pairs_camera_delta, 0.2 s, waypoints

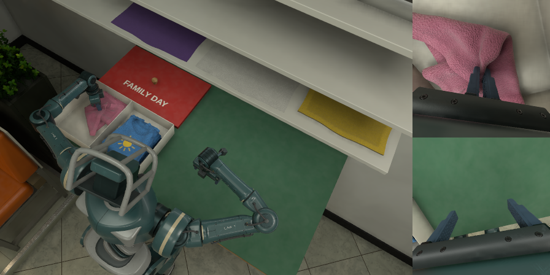R 2 159 1337, -3 41 91, 80 55 -22, 101. L -574 -162 1652, -2 59 81, -30 -77 56, 8. Base. Camera 1420, 5 -49 -87

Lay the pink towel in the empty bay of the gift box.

R: position x=+0 y=+0 z=+0 | L: position x=-1 y=-3 z=-2 rotation rx=+0.4 ry=-0.8 rz=-0.7 grip=-4 | base forward=+0 left=+0 turn_left=+0.0
